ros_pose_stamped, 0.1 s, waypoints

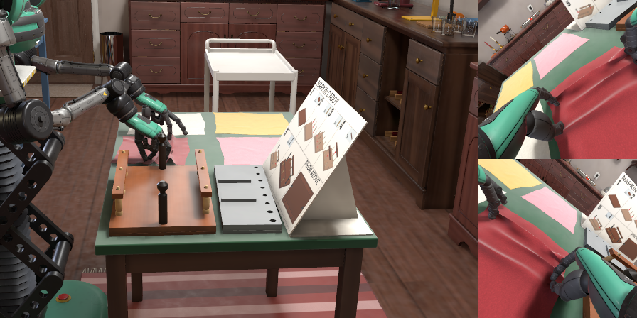R 356 53 775, -1 4 -100, 100 -7 -1, 13, tips 14 36 124, 21 48 122, 4 80 125, -10 38 59, -21 37 55. L 373 254 775, 0 -4 -100, -100 7 0, 62, tips 12 -37 124, 21 -89 126, 4 -140 114, -10 -38 58, -21 -37 55. Base. Camera 385 -1682 1406, 12 93 -34, 99 -12 3
right_pose: {position: {x: 0.3562, y: 0.0526, z: 0.7752}, orientation: {x: -0.731, y: -0.682, z: -0.009, w: 0.018}}
right_gripper: {position: 0.0127}
right_thumb: {thumb_x: 0.0139, thumb_y: 0.0362, thumb_z: 0.1242}
right_index: {index_x: 0.0205, index_y: 0.0480, index_z: 0.1220}
right_middle: {middle_x: 0.0043, middle_y: 0.0800, middle_z: 0.1245}
right_ring: {ring_x: -0.0098, ring_y: 0.0378, ring_z: 0.0588}
right_little: {little_x: -0.0212, little_y: 0.0374, little_z: 0.0548}
left_pose: {position: {x: 0.3727, y: 0.2537, z: 0.7746}, orientation: {x: 0.682, y: -0.731, z: 0.016, w: 0.015}}
left_gripper: {position: 0.0621}
left_thumb: {thumb_x: 0.0123, thumb_y: -0.0373, thumb_z: 0.1238}
left_index: {index_x: 0.0207, index_y: -0.0888, index_z: 0.1259}
left_middle: {middle_x: 0.0042, middle_y: -0.1400, middle_z: 0.1139}
left_ring: {ring_x: -0.0102, ring_y: -0.0381, ring_z: 0.0582}
left_little: {little_x: -0.0213, little_y: -0.0373, little_z: 0.0548}
base: {forward: 0.0000, left: 0.0000, turn_left: 0.000}

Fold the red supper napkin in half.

right_pose: {position: {x: 0.3579, y: 0.0515, z: 0.7726}, orientation: {x: -0.733, y: -0.680, z: -0.003, w: 0.022}}
right_gripper: {position: 0.0191}
right_thumb: {thumb_x: 0.0134, thumb_y: 0.0370, thumb_z: 0.1241}
right_index: {index_x: 0.0204, index_y: 0.0472, index_z: 0.1216}
right_middle: {middle_x: 0.0043, middle_y: 0.0950, middle_z: 0.1255}
right_ring: {ring_x: -0.0099, ring_y: 0.0379, ring_z: 0.0589}
right_little: {little_x: -0.0206, little_y: 0.0372, little_z: 0.0551}
left_pose: {position: {x: 0.3732, y: 0.2535, z: 0.7718}, orientation: {x: 0.682, y: -0.731, z: 0.011, w: 0.018}}
left_gripper: {position: 0.0647}
left_thumb: {thumb_x: 0.0133, thumb_y: -0.0393, thumb_z: 0.1229}
left_index: {index_x: 0.0207, index_y: -0.0948, index_z: 0.1252}
left_middle: {middle_x: 0.0043, middle_y: -0.1400, middle_z: 0.1140}
left_ring: {ring_x: -0.0103, ring_y: -0.0377, ring_z: 0.0588}
left_little: {little_x: -0.0204, little_y: -0.0371, little_z: 0.0550}
base: {forward: 0.0003, left: 0.0000, turn_left: 0.000}
